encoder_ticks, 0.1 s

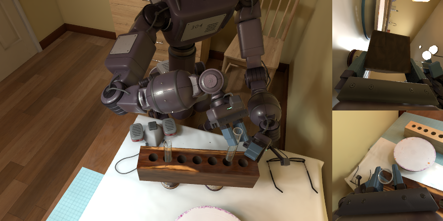R joints 76 58 -28 108 -148 80 51, 807 -230 301, 84 0 -55, -1 -100 0, 24. L joints 68 5 -18 65 -90 33 -160, 810 -147 121, 43 -90 -1, 1 -1 100, 89. Torso joints 131. Camera 1074 -550 841, -62 26 -74, 41 91 -3
2907,2704,1730,3279,368,2954,2623,24,2819,2107,1846,2785,1025,2424,229,89,131

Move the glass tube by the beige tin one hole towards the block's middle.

2897,2704,1729,3281,364,2947,2626,18,2819,2109,1843,2787,1020,2424,234,83,131
